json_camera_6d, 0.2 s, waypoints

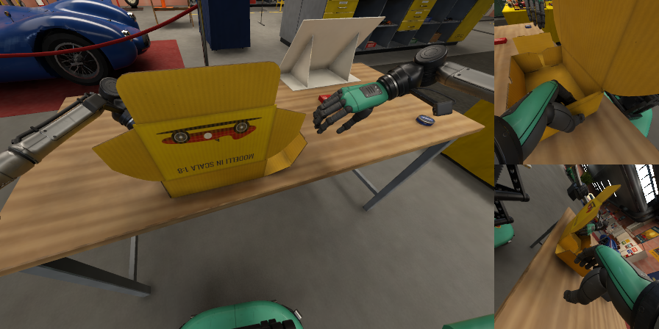R 230 -98 486, -35 51 79, -91 2 -42, 63, tips 15 8 125, 21 85 126, 4 86 125, -12 86 122, -28 88 109. L -202 23 461, 3 97 25, -99 7 -12, 3, tips 15 -34 124, 17 -53 125, 3 -51 125, -12 -51 120, -28 -49 109. Base. Head -9 35. Camera 1191, 4 -65 -76
{"right": {"position": [0.230, -0.098, 0.486], "rotation": [0.225, 0.862, -0.453, -0.908, 0.017, -0.418], "gripper": 0.063, "thumb": [0.015, 0.008, 0.125], "index": [0.021, 0.085, 0.126], "middle": [0.004, 0.086, 0.125], "ring": [-0.012, 0.086, 0.122], "little": [-0.028, 0.088, 0.109]}, "left": {"position": [-0.202, 0.023, 0.461], "rotation": [0.136, 0.244, -0.960, -0.990, 0.068, -0.123], "gripper": 0.003, "thumb": [0.015, -0.034, 0.124], "index": [0.017, -0.053, 0.125], "middle": [0.003, -0.051, 0.125], "ring": [-0.012, -0.051, 0.120], "little": [-0.028, -0.049, 0.109]}, "base": [0.000, 0.000, 0.000], "head": [-0.150, 0.619]}

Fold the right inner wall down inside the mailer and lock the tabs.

{"right": {"position": [0.229, -0.098, 0.487], "rotation": [0.227, 0.860, -0.456, -0.910, 0.020, -0.414], "gripper": 0.062, "thumb": [0.015, 0.008, 0.125], "index": [0.021, 0.085, 0.126], "middle": [0.004, 0.086, 0.125], "ring": [-0.012, 0.086, 0.122], "little": [-0.028, 0.088, 0.109]}, "left": {"position": [-0.203, 0.026, 0.465], "rotation": [0.135, 0.236, -0.962, -0.990, 0.065, -0.122], "gripper": 0.000, "thumb": [0.012, -0.057, 0.115], "index": [0.020, -0.036, 0.118], "middle": [0.004, -0.045, 0.122], "ring": [-0.012, -0.050, 0.120], "little": [-0.027, -0.050, 0.110]}, "base": [0.000, 0.000, 0.000], "head": [-0.150, 0.619]}
